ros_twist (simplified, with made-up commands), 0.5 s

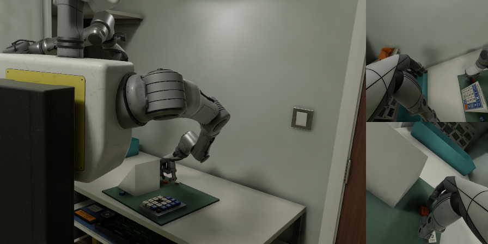R 743 -18 32, -1 0 -100, 38 92 0, 13, tips 16 30 122, 18 72 124, 7 47 81, -11 44 71. L 591 160 493, 0 0 -100, -100 0 0, 104, tips 9 10 133, 25 -112 135, 6 -113 135, -11 -113 131. Base. Camera -667 -537 621, 93 30 -20, 32 -94 7

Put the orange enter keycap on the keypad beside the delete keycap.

right_twist: {linear: {x: 0.009, y: 0.014, z: -0.010}, angular: {x: 0.00, y: 0.00, z: 0.01}}
right_gripper: {position: 0.013}
right_thumb: {thumb_x: 0.000, thumb_y: 0.000, thumb_z: 0.000}
right_index: {index_x: 0.000, index_y: 0.000, index_z: 0.000}
right_middle: {middle_x: 0.000, middle_y: 0.000, middle_z: 0.000}
right_ring: {ring_x: 0.000, ring_y: 0.000, ring_z: 0.000}
left_twist: {linear: {x: -0.001, y: 0.000, z: 0.000}, angular: {x: 0.00, y: 0.00, z: 0.00}}
left_gripper: {position: 0.104}
left_thumb: {thumb_x: 0.000, thumb_y: 0.000, thumb_z: 0.000}
left_index: {index_x: 0.000, index_y: 0.000, index_z: 0.000}
left_middle: {middle_x: 0.000, middle_y: 0.000, middle_z: 0.000}
left_ring: {ring_x: 0.000, ring_y: 0.000, ring_z: 0.000}
cmd_vel: {linear: {x: 0.000, y: 0.000}, angular: {z: 0.000}}
